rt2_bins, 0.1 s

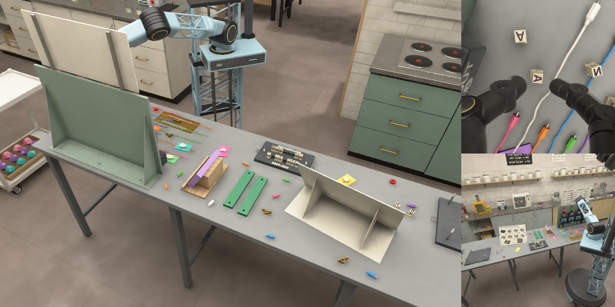R 156 -821 95, -15 -16 -97, -93 35 8, 27, tips 0 -26 176, 30 123 159, 0 24 178, -30 125 157. Base. Camera 1905 -543 1192, -71 23 -66, 31 95 -1

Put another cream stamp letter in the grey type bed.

0 127 129 123 128 128 124 210 128 128 128 128 128 128 128 128 128 128 128 128 128 128 128
